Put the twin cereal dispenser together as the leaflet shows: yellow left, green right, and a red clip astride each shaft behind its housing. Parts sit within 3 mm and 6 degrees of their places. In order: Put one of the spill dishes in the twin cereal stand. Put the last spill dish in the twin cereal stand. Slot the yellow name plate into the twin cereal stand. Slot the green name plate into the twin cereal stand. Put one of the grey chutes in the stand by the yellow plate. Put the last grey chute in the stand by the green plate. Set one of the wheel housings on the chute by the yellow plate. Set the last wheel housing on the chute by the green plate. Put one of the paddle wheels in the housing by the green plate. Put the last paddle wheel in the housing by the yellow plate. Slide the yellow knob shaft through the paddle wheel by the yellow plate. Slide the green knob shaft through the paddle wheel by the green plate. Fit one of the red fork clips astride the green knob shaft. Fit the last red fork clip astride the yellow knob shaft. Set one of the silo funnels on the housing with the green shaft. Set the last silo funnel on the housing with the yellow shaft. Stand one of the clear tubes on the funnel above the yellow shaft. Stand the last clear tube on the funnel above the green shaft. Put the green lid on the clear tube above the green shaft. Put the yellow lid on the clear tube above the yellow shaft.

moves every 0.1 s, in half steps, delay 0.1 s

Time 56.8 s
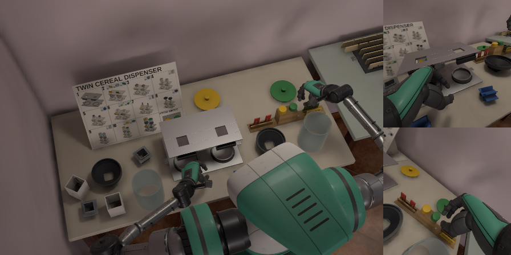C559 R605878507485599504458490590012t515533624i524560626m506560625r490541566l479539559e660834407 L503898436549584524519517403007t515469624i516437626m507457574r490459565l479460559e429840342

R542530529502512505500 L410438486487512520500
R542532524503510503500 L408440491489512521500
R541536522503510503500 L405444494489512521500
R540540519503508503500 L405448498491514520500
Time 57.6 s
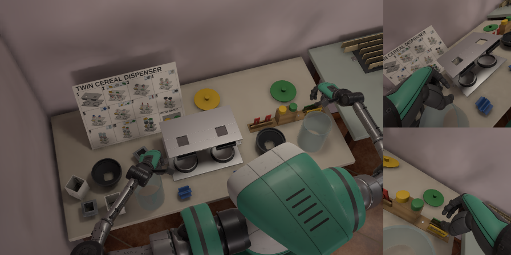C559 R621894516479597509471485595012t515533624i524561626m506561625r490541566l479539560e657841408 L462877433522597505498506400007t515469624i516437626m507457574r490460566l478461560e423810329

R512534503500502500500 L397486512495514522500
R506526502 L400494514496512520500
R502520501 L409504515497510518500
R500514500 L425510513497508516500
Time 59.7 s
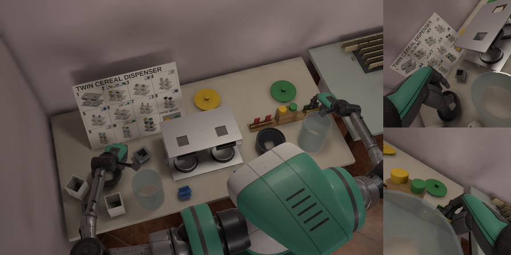C559 R623911516479597510473484595012t515533624i524561626m506561625r490541566l479539560e652848407 L429877438501600499484499401007t515469624i516437626m507457574r490460566l478461560e422811332

Rt500505500i500494500m500494500
Rt500505500i500494500m500494500
Rt500505500m500495500
Rt500509497i499495498m500496498r500500499l500500499
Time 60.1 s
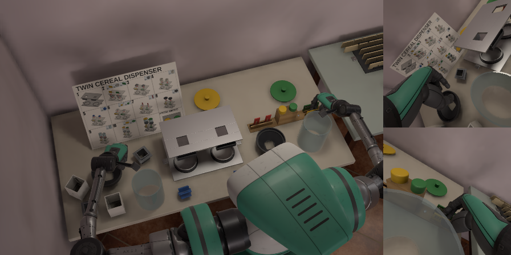C559 R623911516479597510473484595001t515538625i524555626m506555626r490541566l479539560e652848407 L429877438501600499484499401007t515469624i516437626m507457574r490460566l478461560e422811332

Rt502519492i497491496m499493495r500500497l501500497
Rt503526487i497488493m499489492
Ri497488494m499489493r500500497l501501497
Rt503525489i497486494m499488494r500500497l501500497
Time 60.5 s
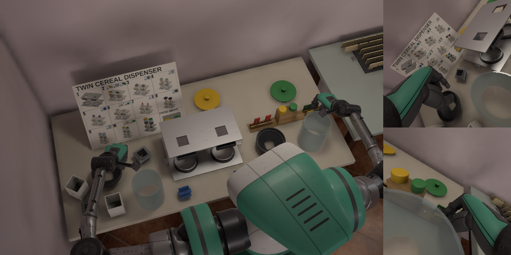C559 R623911516479597510473484595000t515540624i524553626m506554625r490540564l479539557e652848407 L429877438501600499484499401007t515469624i516437626m507457574r490460566l478461560e422811332

Rl500500498
Rr500500497l500500498
hold
R500488500r500501497l500501498
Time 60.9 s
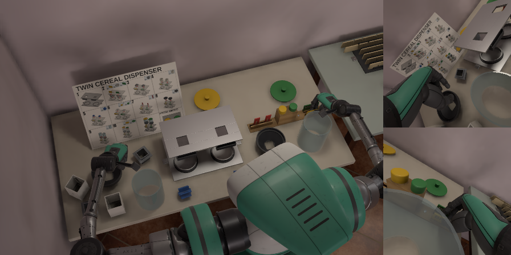C559 R623911516479597510473484595000t515539624i525552625m503553625r490540561l479539555e652848407 L429877438501600499484499401007t515469624i516437626m507457574r490460566l478461560e422811332

R500472500
R498454499
R497440497r500501498l500501498
R488426493
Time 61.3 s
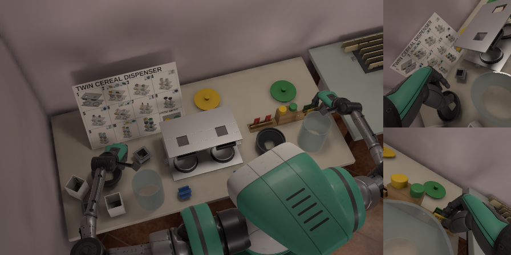C559 R623905516479597511474484595000t515539624i525552625m503553625r490541558l479540553e654846407 L429877438501600499484499401007t515469624i516437626m507457574r490460566l478461560e422811332

R475414487502500501500e532452492
R457412477r499501499l500501500
R442418468
R426432464
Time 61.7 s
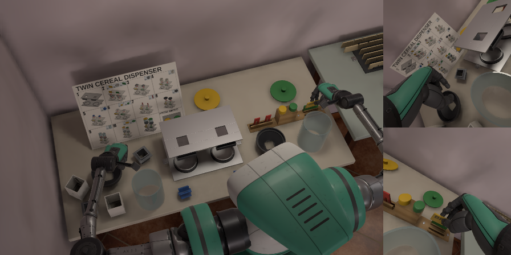C559 R618888513479597512474483595000t515539624i525552625m503553625r490542556l478541551e661837405 L429877438501600499484499401007t515469624i516437626m507457574r490460566l478461560e422811332

R416448462
R409462459502498501500i495486494m502488494
R406474455
R404482455
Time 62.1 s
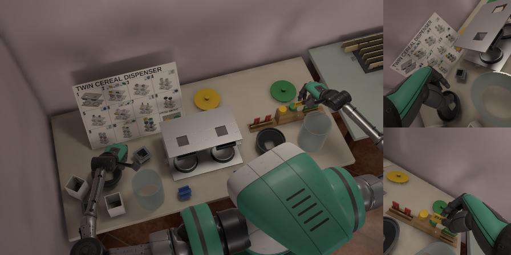C559 R600876505479597512473482595000t515539624i525552625m505553625r489543556l478542551e663833404 L429877438501600499484499401007t515469624i516437626m507457574r490460566l478461560e422811332

R402488456m498489494
R402490456501500503500
R402494456
R402496454
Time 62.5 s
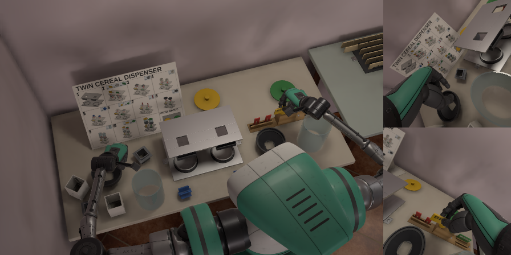C559 R579873495478597513473481595000t515539624i525552626m506553626r489543556l478542551e658841406 L429877438501600499484499401007t515469624i516437626m507457574r490460566l478461560e422811332

R402496454
R402496454502500501500
R402496454
R402494454
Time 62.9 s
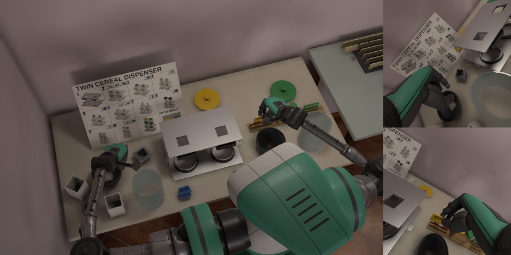C559 R558872485478597514474480595000t515539624i525552626m505553625r489543556l478542551e646852411 L429877438500600499484499401007t515469624i516437626m507457574r490460566l478461560e422811332

R402494454
R403494452502500501500
R403494452e421526523
R403492452
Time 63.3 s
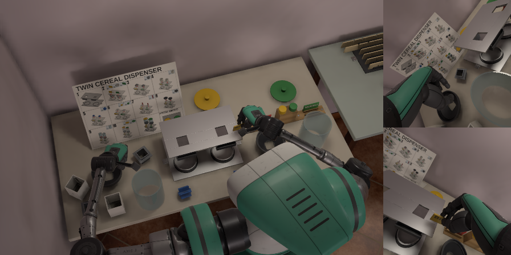C559 R537871475478596515474480594000t515539624i525552626m505553625r489543556l478542551e630861415 L429877438500600499484499401007t515469624i516437626m507457574r490460566l478461560e422811332

R405492453
R405492453502500501500i495485493m500488493
R403494452
R403494452e410502507
